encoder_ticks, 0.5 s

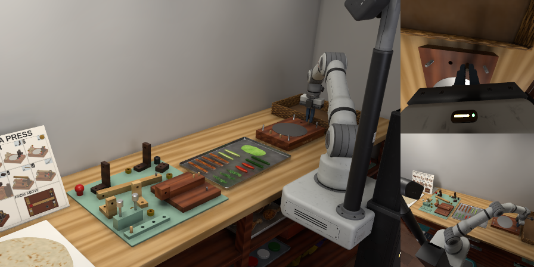R joints 48 58 61 0 60 -150, 525 -524 75, 0 0 -100, -98 -20 0, 8. Torso joints 560. Base. Camera -606 1355 890, 66 -64 -40, -69 -73 4
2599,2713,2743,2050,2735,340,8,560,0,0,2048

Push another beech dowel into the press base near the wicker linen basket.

2599,2715,2737,2049,2744,340,21,560,0,0,2048
